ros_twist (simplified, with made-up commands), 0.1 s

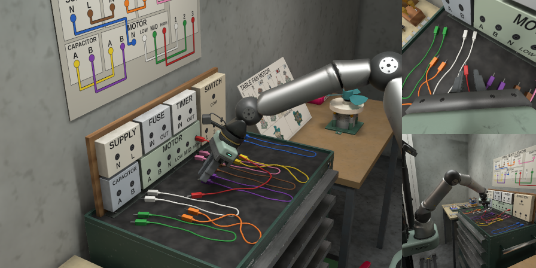R 649 52 1026, 44 37 -82, 65 -76 0, 22. Camera -7 1069 1732, 49 -76 -43, -85 -53 -3

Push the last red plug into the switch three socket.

twist: {linear: {x: 0.012, y: 0.049, z: -0.101}, angular: {x: 0.00, y: 0.00, z: 0.00}}
gripper: {position: 0.022}
